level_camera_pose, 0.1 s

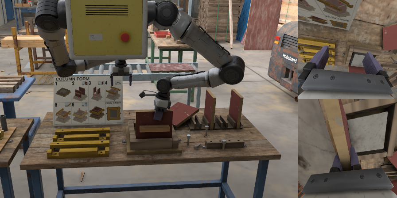R 53 640 1429, -21 98 -2, -10 0 100, 18. L -151 560 1721, 0 100 0, 100 0 10, 94. Camera 826, 1 36 93, 100 -2 0
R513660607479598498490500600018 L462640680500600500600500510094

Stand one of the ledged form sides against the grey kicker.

R513660607479598498490500600040
